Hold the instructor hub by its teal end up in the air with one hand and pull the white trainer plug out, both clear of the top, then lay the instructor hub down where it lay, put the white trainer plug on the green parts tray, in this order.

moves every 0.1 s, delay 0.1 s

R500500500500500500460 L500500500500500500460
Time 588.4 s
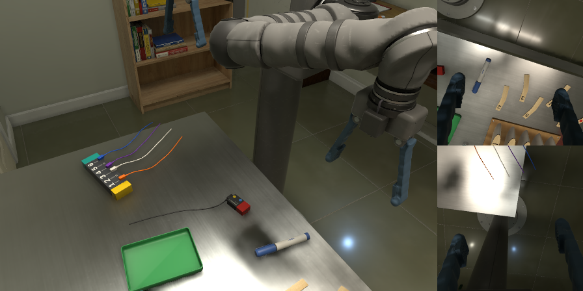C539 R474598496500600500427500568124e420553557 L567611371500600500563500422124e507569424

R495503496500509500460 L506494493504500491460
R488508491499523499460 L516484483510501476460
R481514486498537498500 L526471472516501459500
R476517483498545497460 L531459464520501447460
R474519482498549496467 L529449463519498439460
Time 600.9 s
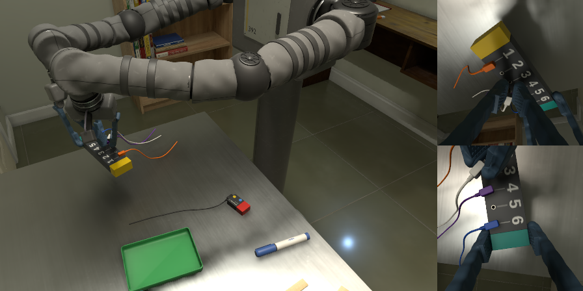C539 R412647441524594476430499429049e427603533 L430637427498595533400499498007e514583415

hold
hold
hold
L506494488498502501500
R500500500 L513490475496504503500
R498507500 L520492460492508507500
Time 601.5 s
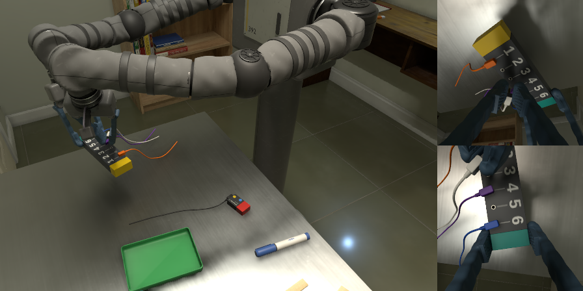C539 R412647441524594476430499429049e427603533 L430636427498595532400499498007e514582415

R496515499 L524498452488512510500
R494526499 L525504449485515511500
R492532498 L526507447484517511500
R493535499 L526508446483517510500e544506468
R494534499 L526508446482517510500
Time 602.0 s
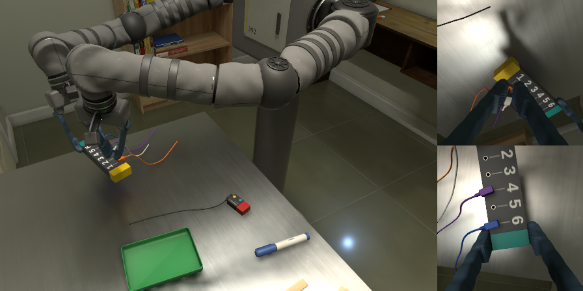C539 R411653441524594476430500429049e428605532 L439635410491598518402488514007e528581402

R496531499 L526508446482517509500
R498528499 L526508446481517509500
R499523499 L527508446481517508500
R500516500 L527508446480517507500
R500510500 L526509447480517506500
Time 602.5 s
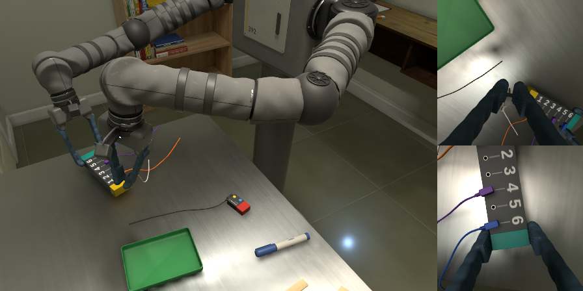C539 R409665440524594476430500429049e430610531 L449638389481598498410483540007e545583392

L526512447480516505500
L526519446479516504500
L527525446479515504500
L525528450481514503500
R500500500500500499521 L521526458484512502500
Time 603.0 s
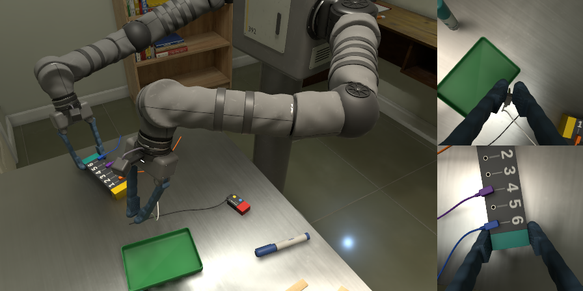C539 R409668440524594476430499429049e431611531 L459643369472593477422492562007e561585387

L514518472489508501500
L507510485
R500500500500500500500
L501501497
hold
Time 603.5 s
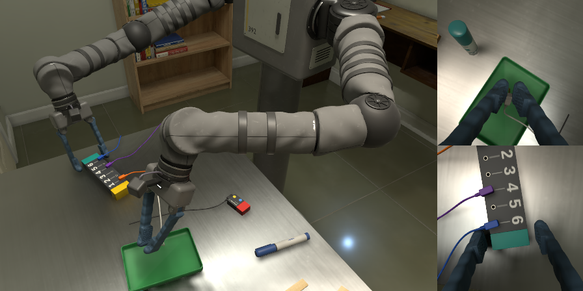C539 R409668440525594476430500429070e431611531 L465650358467588467429500570007e570589385

hold
hold
hold
R498487503 L500514501
R495472505e494489504 L499528501
R493455507e490481505 L499538501
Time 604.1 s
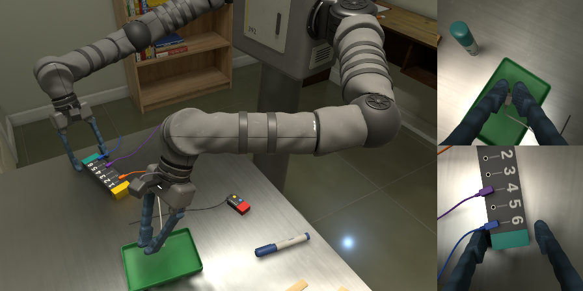C539 R409667440524594476430500429070e431611531 L465650358467588467429500570007e570589386

R493447507 L499538501500501501500
R494447506 L499531501
R495453506 L500523501500501501525
R497467504 L500514500500500500500
hold
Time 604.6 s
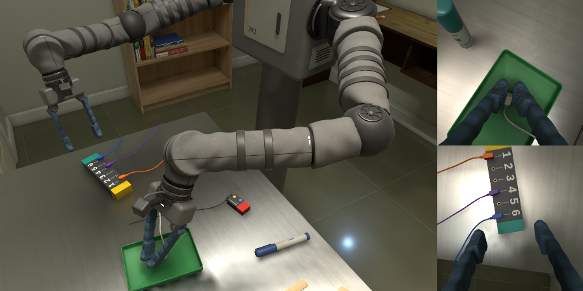C539 R407649443524594475430499429070e427603533 L465663358467588467429500571007e569596387

L500503500
hold
hold
hold
hold
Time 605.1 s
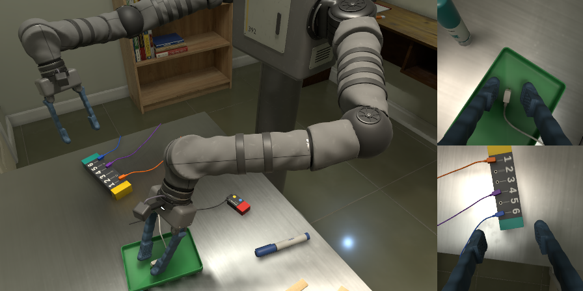C539 R406645443524594476430500429070e426600533 L465665358467588467429500570032e569597387

hold
L501488501
L502475502500500500528
L505457505
L508446508
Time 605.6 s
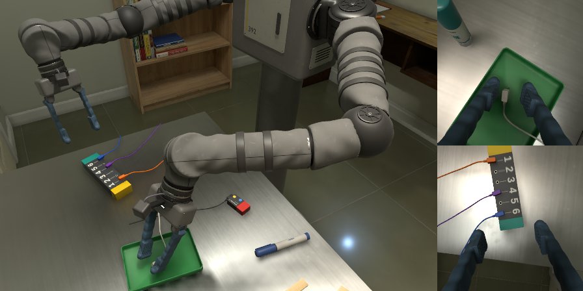C539 R406645443524594476430500429070e426600533 L465663358467588467429500571032e569595386

L510444510
L510448509
L507464507
L504479504
hold
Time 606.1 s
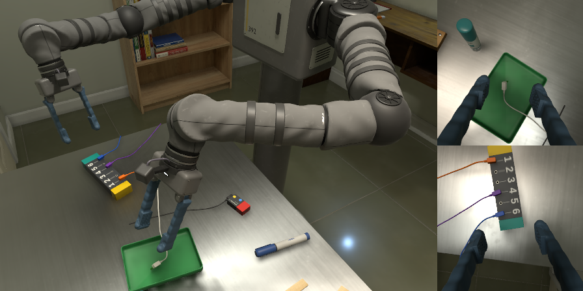C539 R406645443524594476430500429070e426600533 L468644361467588467429500571060e573586385

hold
hold
hold
hold
hold
